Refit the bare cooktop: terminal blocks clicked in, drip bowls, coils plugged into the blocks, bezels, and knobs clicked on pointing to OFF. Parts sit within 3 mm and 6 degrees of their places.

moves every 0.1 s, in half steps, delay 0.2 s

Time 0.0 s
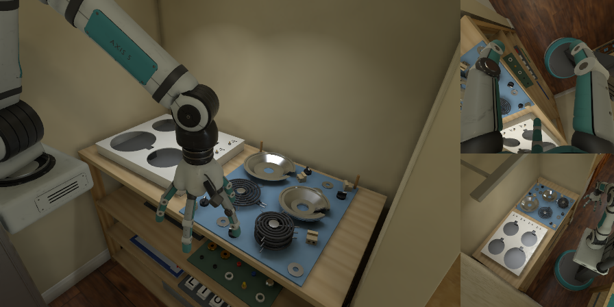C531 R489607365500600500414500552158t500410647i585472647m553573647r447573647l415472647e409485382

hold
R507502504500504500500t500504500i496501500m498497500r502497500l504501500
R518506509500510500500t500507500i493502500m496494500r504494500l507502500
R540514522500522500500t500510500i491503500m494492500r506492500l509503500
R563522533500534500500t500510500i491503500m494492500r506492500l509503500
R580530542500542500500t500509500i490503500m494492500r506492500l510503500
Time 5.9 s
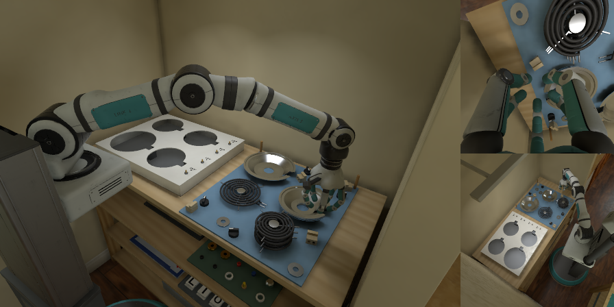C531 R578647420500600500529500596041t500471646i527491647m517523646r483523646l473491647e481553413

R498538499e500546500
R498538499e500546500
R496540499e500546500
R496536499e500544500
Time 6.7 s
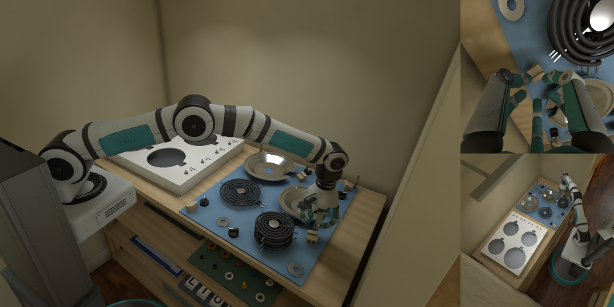C531 R578665420500600500529500596041t500471646i527491647m517523646r483523646l473491647e481571413

hold
hold
hold
hold
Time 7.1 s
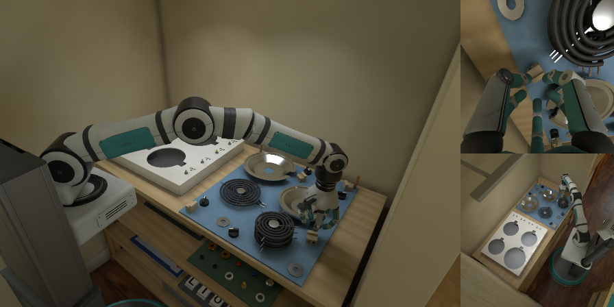C531 R579665420500600500529500596041t500471646i527491647m517523646r483523646l473491647e481572413

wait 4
R497514503
R498532508500502500500
R498544508
R498542506500502500500
R498532501
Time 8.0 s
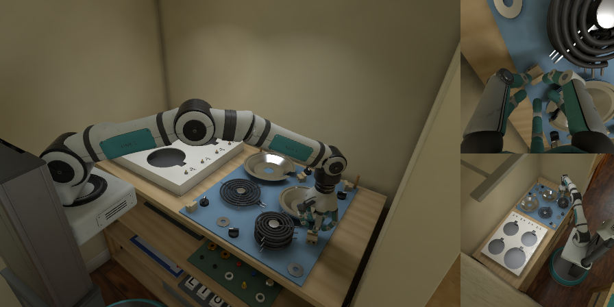C531 R578669421500600500530500596041t500471646i527491647m517523646r483523646l473491647e482574414

R498518499
R496508499
hold
hold
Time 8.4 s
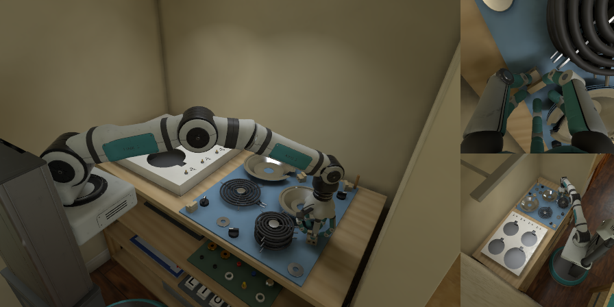C531 R579677421499600500530500595041t500471646i527491647m517523646r483523646l473491647e483579414

hold
Rt500503500i496501500m498498500r502498500l504501500
R498498499t500505500i495502500m498497500r503496500l505502500
R498500499i495502500m497496500l505502500
Rt500505500i499500499m497496500r503496500l501501499
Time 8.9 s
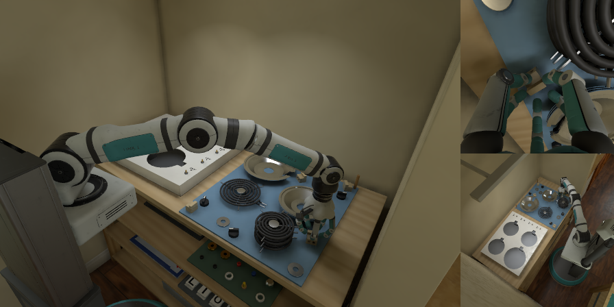C531 R579677421500600500530500595040t500472646i526491647m517523646r484523646l474491647e483579414

R496502499t500505500m497496500r503496500
Rt500505500m497496500r503496500
R498502501t500505500m497496500r503496500l501500500
R498502501t500505500m497496500r503496500
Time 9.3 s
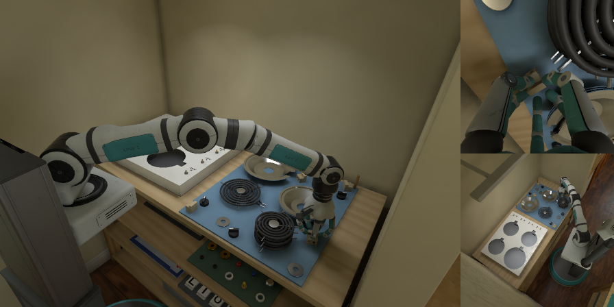C531 R579678421500600500530500595028t500479646i525492647m513518647r487518647l475492647e483579414

R498504501t500505500m497496500r503496500
Rt500505500m497496500r503496500
Rt500505500m497496500r503496500
R498506501t500506500i499500500m497496500r503495500
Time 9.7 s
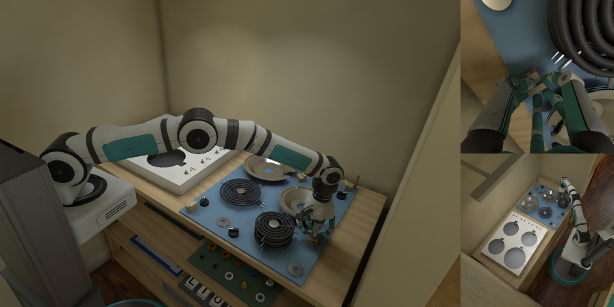C531 R579678421500600500530500595017t500483647i525492647m510514647r490514647l475493647e483580414

Rt500501499r500499500
Rt500507496i491502497m495493495r505492495l510502496
Rt500513492i484505492m491486489r510486489l517505492
Rt500517490i479506488m488482485r513482485l522507488
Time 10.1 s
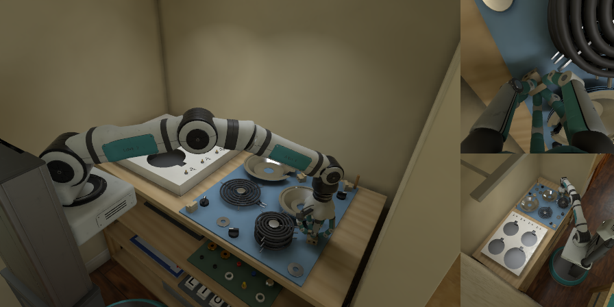C531 R579677421500600500531500595012t500485648i526492647m508512648r492511648l475493647e483580414

hold
Ri480505489m489484487l520505489
R496504501501500498500r511483487
R496502501
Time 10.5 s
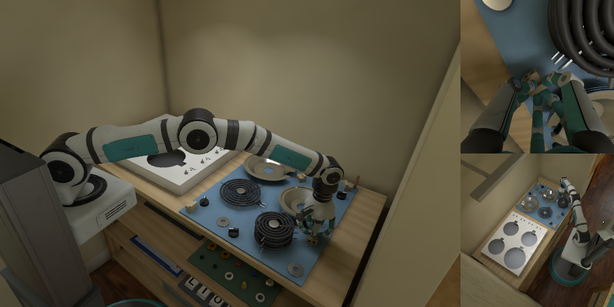C531 R579678421500600500530500595009t500487646i524493646m507510646r494510646l477494646e483580414

R496490501
R496470501
R493434504502502501500
R485406508500504500500
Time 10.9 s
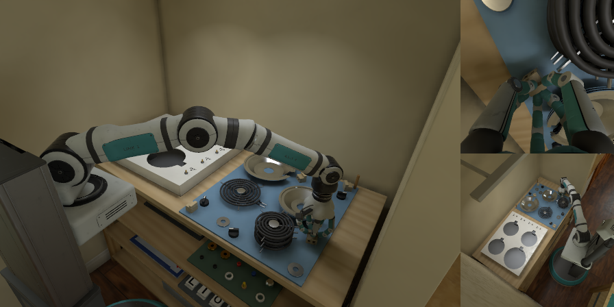C531 R579677421500600500531500595009t500487646i524493646m506510646r494510646l477494646e483579414

R469400522500510500500
R450410538500516500500m490483488r510483487
R429434552500520500500
R415458563500526500500
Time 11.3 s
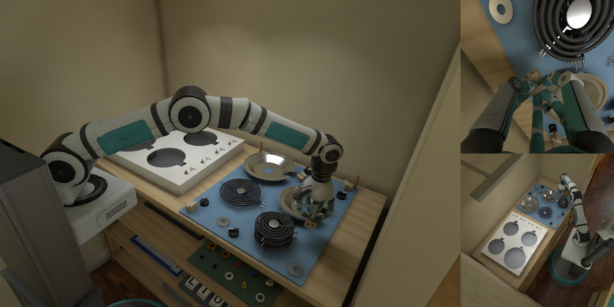C531 R574658425500600500536500593009t500487646i524493646m506510646r494510646l477494646e479565415

R407480569499528502500
R404492572501530502500
R402498572502530501500
R402498572500530500500
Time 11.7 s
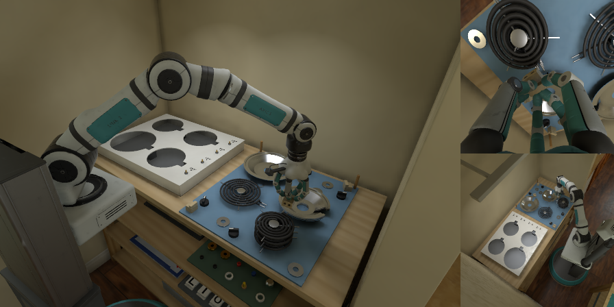C531 R556651439500600500553500585008t500487646i524493646m507510646r494510646l477494646e467546421

R404498572500530500500i480504489m491483487l521504489
R404500572501530502500
R404500572501528502500
R405498570500528500500
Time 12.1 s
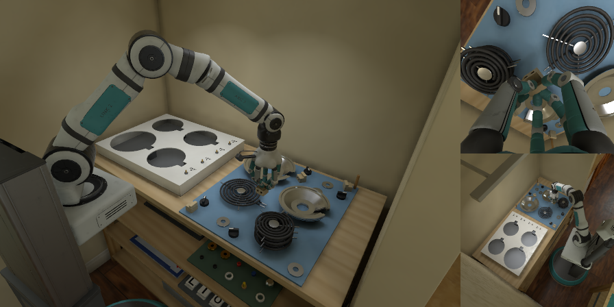C531 R535651455501600500571499570008t500486647i524493646m507510646r494510646l477493646e454534427

R405498570500530500500
R404498572502530501500
R404500572501530502500
R405498570499530502500
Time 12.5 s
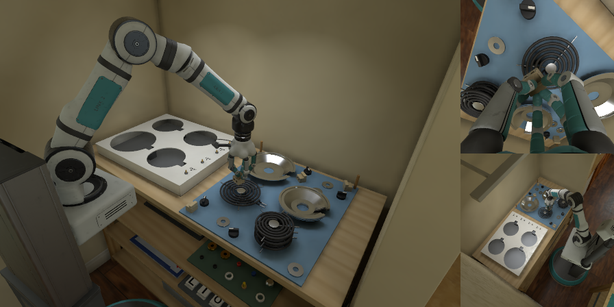C531 R514651471501600500585499553008t500486647i524493646m507509646r494510646l477493646e443528432

R405498570500530500500
R405498570502530501500m491484489r509483488
R405500570502530501500
R407500571502530501500
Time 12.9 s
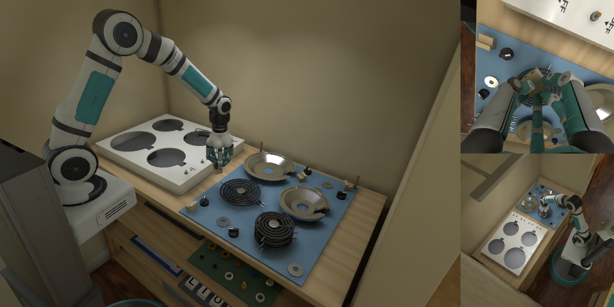C531 R493651488501600499595499532008t500486647i524493646m507509646r494509646l477493646e433524437

R407500571501530502500
R407500571501530502500
R407498571502530501500
R407498571502530501500i479504489m492484488
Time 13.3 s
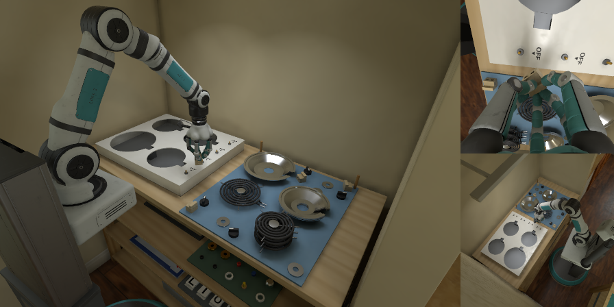C531 R473652504500600500600500510008t500486647i524493646m507509646r494509646l477493646e425523442

R405498570502530501500
R405500568499530502500
R407500569499530502500
R409500571502530501500
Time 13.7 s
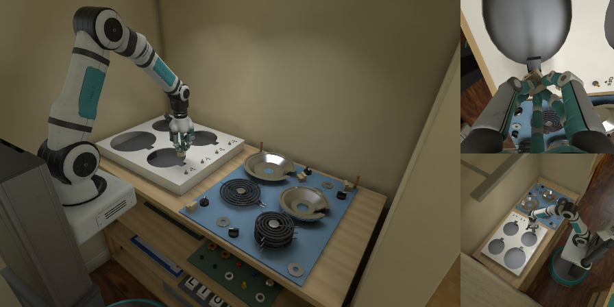C531 R452652520501600500599499487008t500486647i524493646m507509646r494509646l477493646e418523448

R407498571502530501500
R407498569502530501500
R410500568502530501500
R412498566501528502500
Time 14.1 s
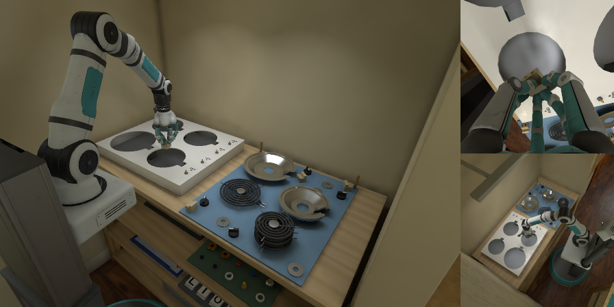C531 R431652536501600499594499465008t500486647i524493646m507509646r494509646l477493646e411527457

R423498557501524502500m492484489r508484488l521503488
R437498546502520501500
R456498531502514501500
R474498518502510501500
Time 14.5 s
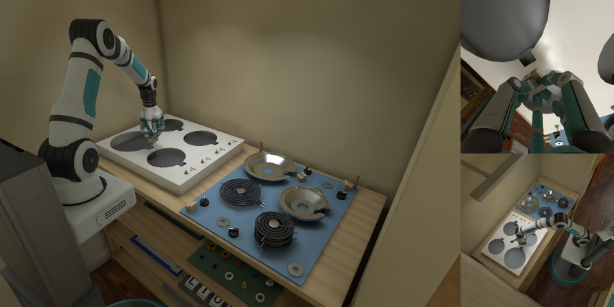C531 R413652550500600500585499447008t500486647i524493646m507509646r494509646l477493646e404532465

R490498507
hold
hold
Rr507484489
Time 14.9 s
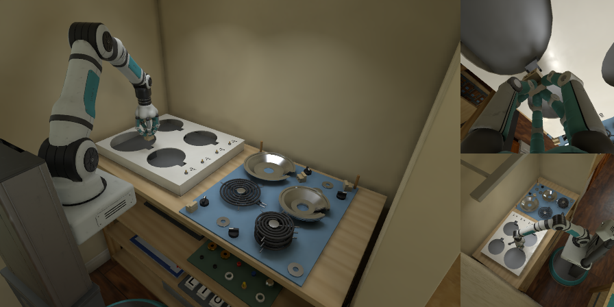C531 R408652555501600500581500442008t500486647i524493646m507509646r494509646l477493646e401534468

Ri478504488
Rm493485490
R503498497
R506498495
hold
R501496496
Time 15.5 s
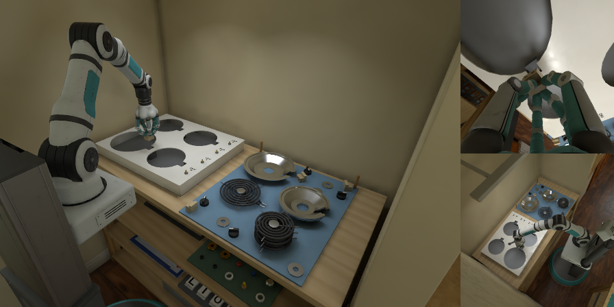C531 R408652554500600500581500442008t500486647i523493646m507509646r493509646l477493646e402534468

hold
hold
hold
Rt500517490i478503488r507485490l522504488
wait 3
R499512496501500502500
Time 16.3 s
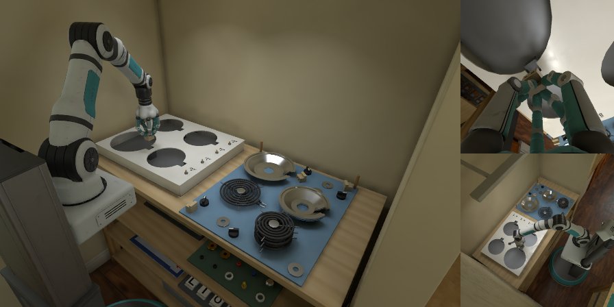C531 R408652554500600500581500442008t500486647i523492646m507509646r493509646l477493646e402534468

R497528495501500504500
R498538493503500505500
R498540493503500505500
R499534496503500505500
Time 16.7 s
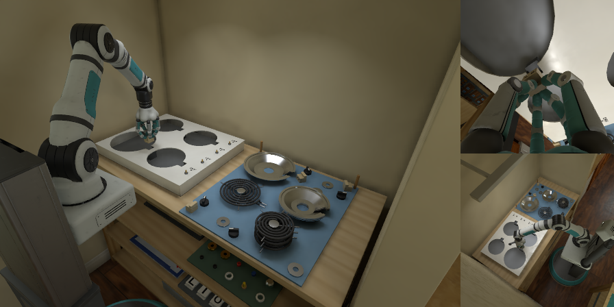C531 R408657554498600501581502442008t500486647i523492646m507509646r493509646l477493646e402535469

R501528496m494485491
R501520496
R501512496
hold
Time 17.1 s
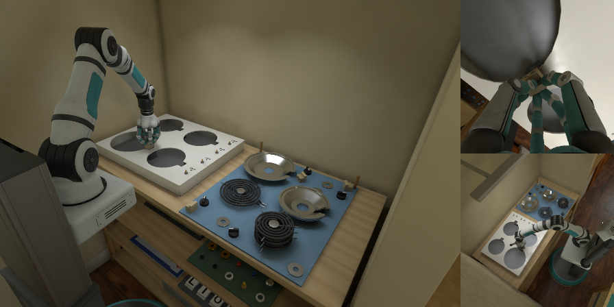C531 R407664553496600502581504442008t500486647i523492646m507509646r493509646l477493646e403538472

R501500496
hold
Rr506485491
R501498498
R501504498
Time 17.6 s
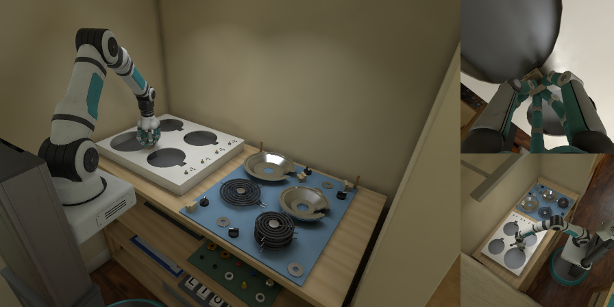C531 R407666553496600502581505442008t500486647i523492646m507509646r493509646l477493646e403539473

R499512498
R501518498
R501518498
R501518496
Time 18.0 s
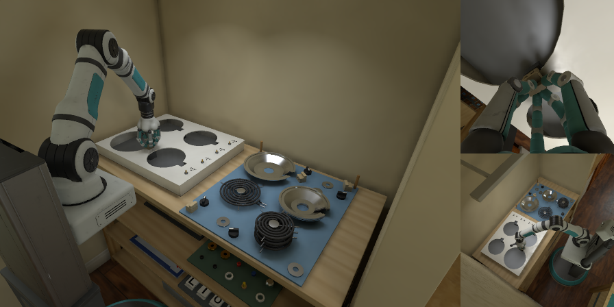C531 R407668553496600502581505442009t500486647i523492646m507509646r493509646l477493646e403540473

R501518496
R501522496
R501524498t500515491i481506490m488484487r512483487l520506489
R501524498
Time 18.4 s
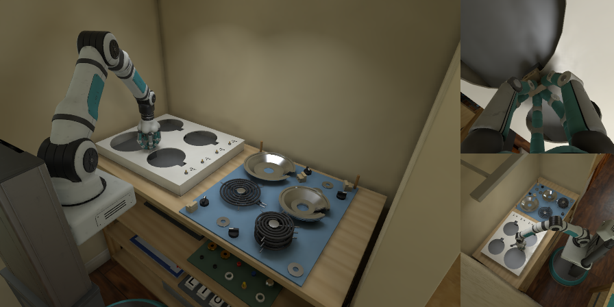C531 R407670553495600503581505442009t500487646i523493646m507510646r493510646l477493646e403541475

hold
R501516496
R501508496
R503502497
R503498497
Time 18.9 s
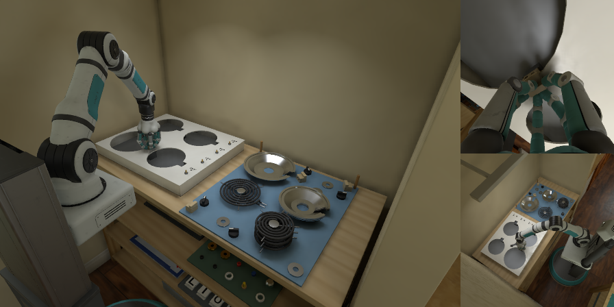C531 R407670553495600503581505442008t500487646i523494646m506510646r494510646l477494646e403541475

hold
R501498498
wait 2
Rt500508496i490503495m494491494r506491494l511503495
R501496498t500501500i499500500m500499500r500499500l501500500
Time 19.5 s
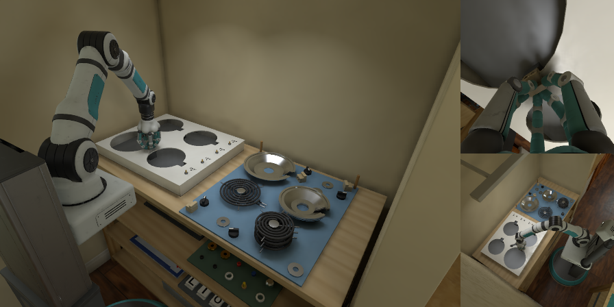C531 R407670553496600502581505442008t500487646i523493646m506510646r494510646l477494646e403541474

Rt500499500i501500500m500501500r500501500l499500500
R501496498
R501494498t500499499i500500499m500500499r500500499l500500499
Ri501500499m501500499r500500499l500500499
Rt500495499i504498500m503504499r497503499l496498499
R501496496t500490500i508497501m509510500r492510499l492496500
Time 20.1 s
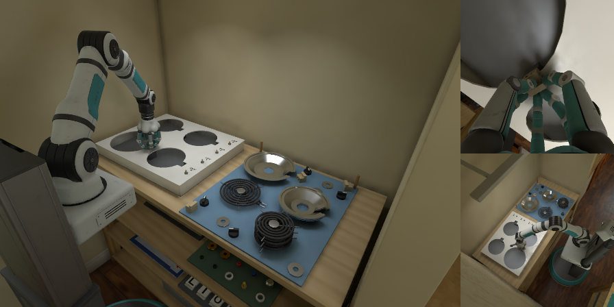C531 R407669553496600502581505442013t500484647i525493646m507512646r492512647l475493647e403541474

Rt500488500i509496501m510512500r490512500l491496500
Ri506497501m507508501r493509501l495497501
R501496498t500497500i502499500m503503501r497503501l499499500
R501482496t500497501i502499500m502502501r498502501l498499501
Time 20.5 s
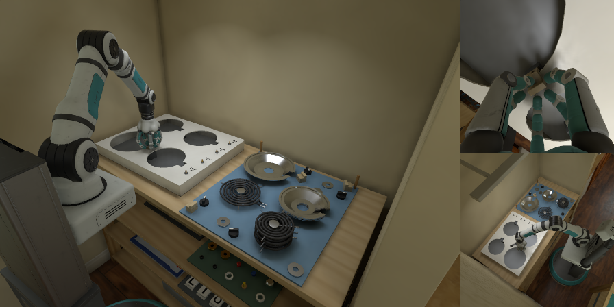C531 R407669553496600502581505442032t500475646i532490646m514519646r487519645l468490646e403540474

R504466493t500498500l499500500
R517458471t500498500i501500500l501500500
R534462447i499500500
R552472421i497501500l503501500
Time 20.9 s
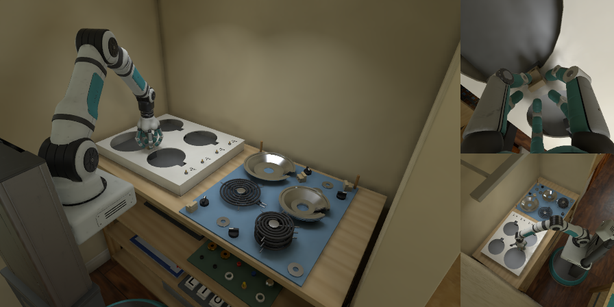C531 R407665553496600502581505442043t500470647i535489647m517524647r483524647l466489647e403538472

R564488402499502498500i497501500
R569498391i497501500l503501500
R569504391i497501500l503501500
R571506391i497501500
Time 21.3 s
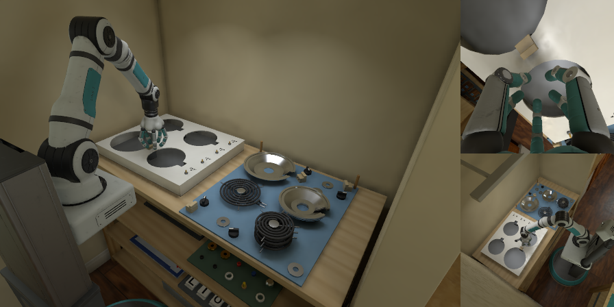C531 R418660537496600502581504442044t500470646i533489647m518524647r482524647l468490647e407529461

R571506391i497501500
R571506389497502497500
R570506389
R569508391
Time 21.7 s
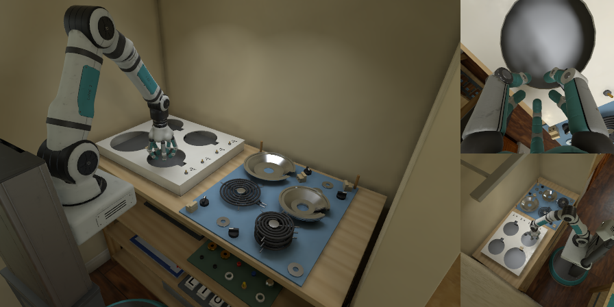C531 R433661514497600502581504441044t500470646i530490647m518524647r482524647l471490647e412522449

R571508391
R573506392499502498500
R571506391
R569506391497500497500
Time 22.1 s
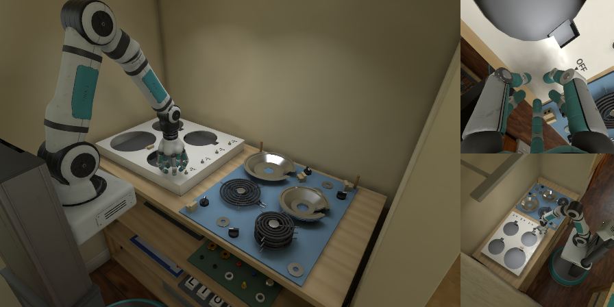C531 R448663490497600501580503441044t500470646i529491647m518524647r482524647l471491647e417519438

R569506397497500497500
R559506411
R548504428499502498500
R533502449
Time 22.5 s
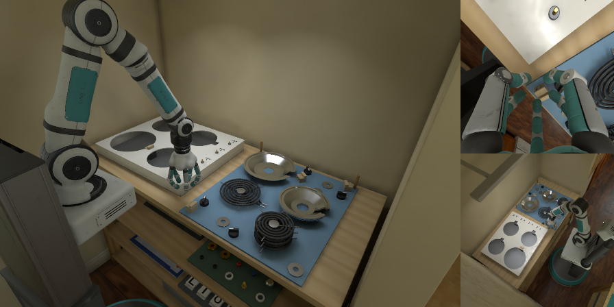C531 R463665467499600501580501440044t500470646i529491647m518524647r482524647l471491647e422517430

R520502468
R508502486
R503500497
hold
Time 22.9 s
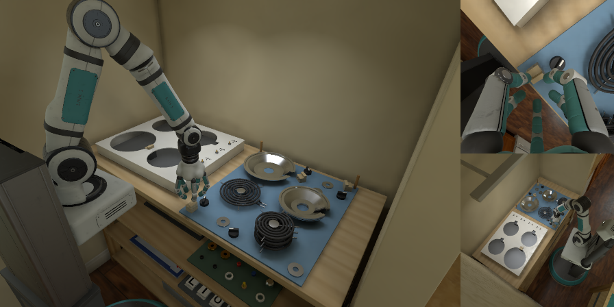C531 R471666455499600501579501439044t500470646i529491647m518524647r482524647l471491647e425517426

hold
hold
hold
hold
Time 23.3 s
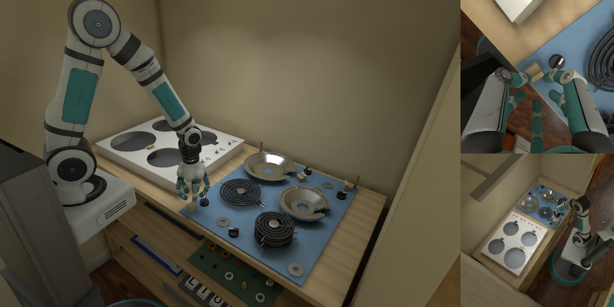C531 R471666455500600500579500439044t500470646i529491647m518524647r482524647l471491647e425517426

hold
R500500500
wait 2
R499498498
R499508498
R499524498
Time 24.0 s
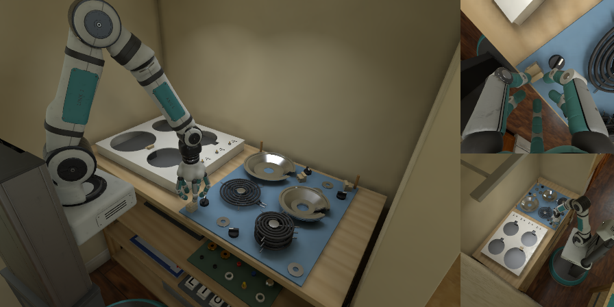C531 R471666455500600500579500439044t500470646i529491647m518524647r482524647l471491647e425517426

R500536500
R502540501500498500500
R501534498
R499524498
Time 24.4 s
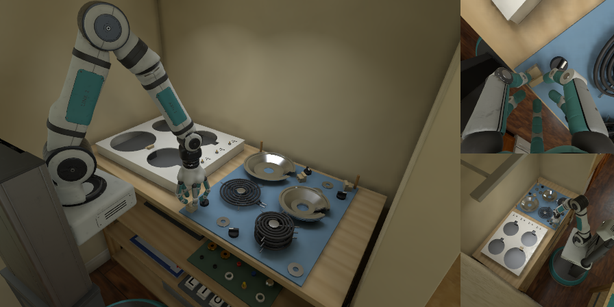C531 R471672455500600500580500439044t500470646i529491647m518524647r482524647l471491647e429519428

R499512498
R499504498
hold
hold
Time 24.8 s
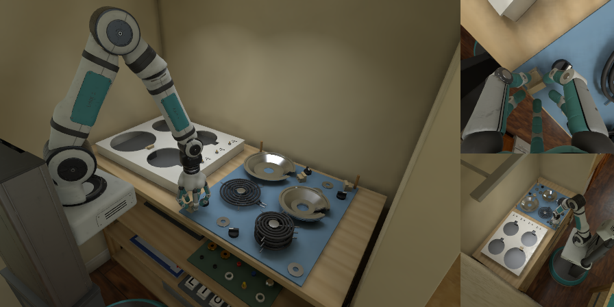C531 R471677455500600500580500440044t500470646i529491647m518524647r482524647l471491647e434522431

R501500498t500501500i499500500m499498500r501498500l502501500
Rt500505500i495501500m497496500r503496500l505502500
R500500500r503496500
R500502500t500505500i495502500m496496500r504495500l505502500
Rt500505500i495502500m496496500r504495500l505501500
Rt500505500i500501500m497495500r504495500l501500500
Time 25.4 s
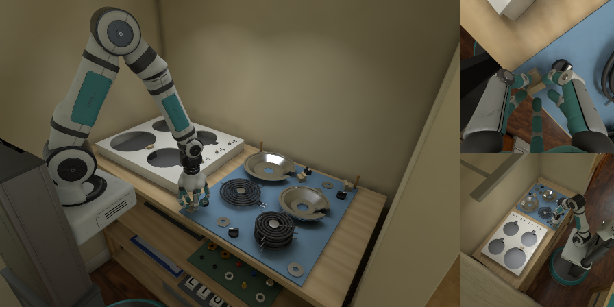C531 R471677455500600500580500440037t500473646i526491647m516521647r484521647l474492647e434523432

R499502498t500505500i500500499m497495499r504495499l500499499
Rt500505500m497495499r504495499
R501502498t500505501m497496500r503495500
R501502498t500505500m497496500r503496500
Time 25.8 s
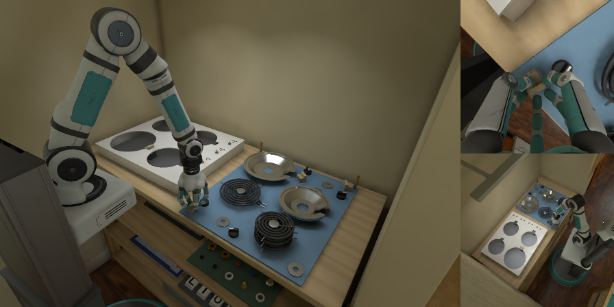C531 R471677455500600500580500440024t500479646i525492647m512516647r489516647l475492647e435523432

Rt500505500m497496500r503496500
Rt500507499m497496500
Rm499500500r500500499
Rt500504497i495501498m497496497r504495496l505501498
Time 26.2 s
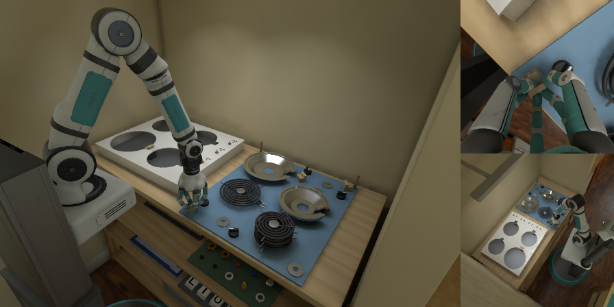C531 R471677455500600500580500440014t500484647i525492646m509512647r492512647l475492647e435523432

Rt500509494i487504494m492488491r509487491l513504494
Rt500514491i480506490m488482486r513481486l520506490
Rt500515491i480506489l520506489
Ri481506490l519506490
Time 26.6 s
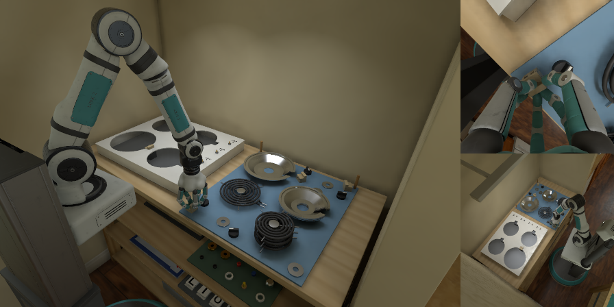C531 R471678455499600500580501440011t500486647i524493646m508511646r493511646l476492646e435523432

hold
R499500498
R499486498
R499468502
R503446520
R506434543
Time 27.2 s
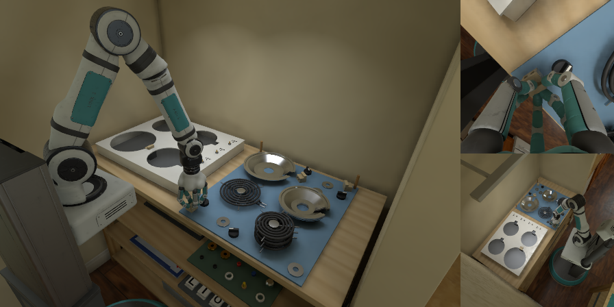C531 R471676455500600500580500440009t500487646i523493646m507510646r494510646l477493646e434522431

R513438577
R518452605
R519466620
R520474624500498500500i481505490r510483488
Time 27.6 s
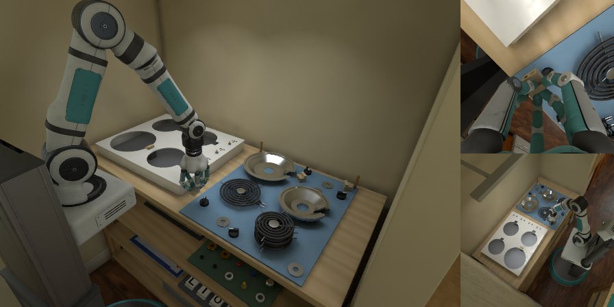C531 R474663468500600500580500440009t500487646i523493646m507510646r494510646l477493646e426519430

R520478624
R518480624
R518480624
R521480623
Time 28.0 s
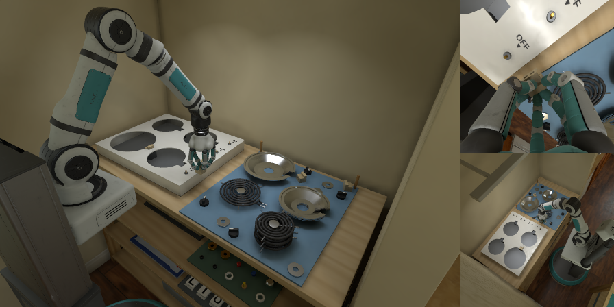C531 R478658496500600499580499441009t500486646i523493645m507510646r494510646l477493646e428523441

R521480623502498501500
R519480622
R520480624
R521478623502498499500
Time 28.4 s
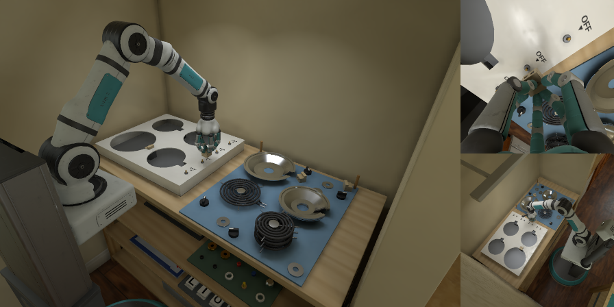C531 R482654523500600499581500441009t500486646i523493645m507510646r494510646l477493646e432532454

R519482614m490483488r509482488l519505490
R518484605
R517490594
R515496584
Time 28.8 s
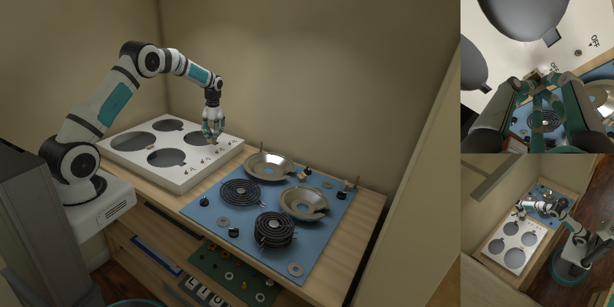C531 R487650550500600499581500442009t500486646i523493645m507510646r494510646l477493646e436547468

R511504563
R506510537
R504510516
R503504503
